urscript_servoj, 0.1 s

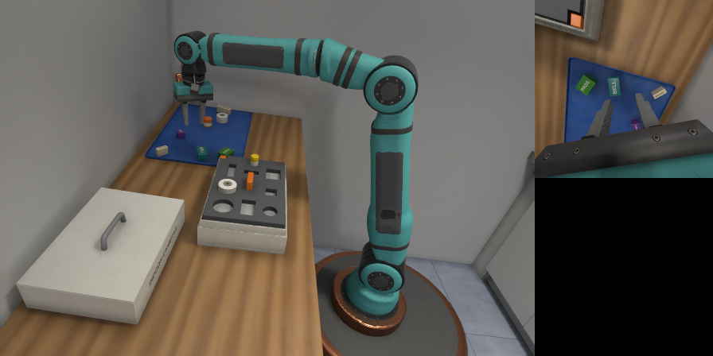R joints 5 10 86 0 83 44, 762 -62 971, -1 0 -100, 75 66 0, 40. Base. Camera 322 850 1442, 16 -82 -55, -96 -26 12
servoj([0.0890, 0.1816, 1.5051, 0.0019, 1.4568, 0.7607])
rq_move(161)
set_base([0.000, 0.000, 0.0000])

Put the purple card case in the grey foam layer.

servoj([0.1505, 0.2724, 1.3899, -0.0016, 1.4780, 0.6824])
